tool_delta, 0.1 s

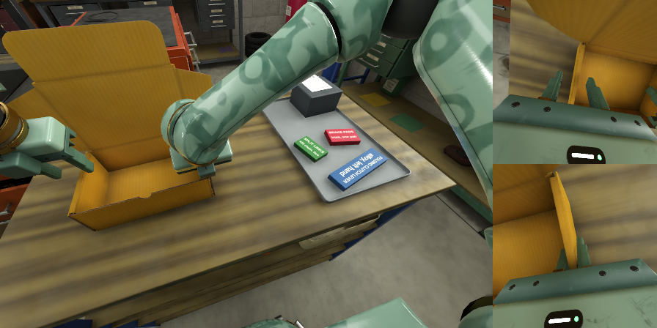R -102 356 293, -16 89 43, 94 1 33, 9. L -337 278 221, -10 95 29, 96 2 29, 45. Base. Head -16 50. Camera 378, 0 77 64, 100 0 0

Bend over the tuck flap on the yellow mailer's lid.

R500501507500504500497 L514506460499495524500 B500500500 E501500
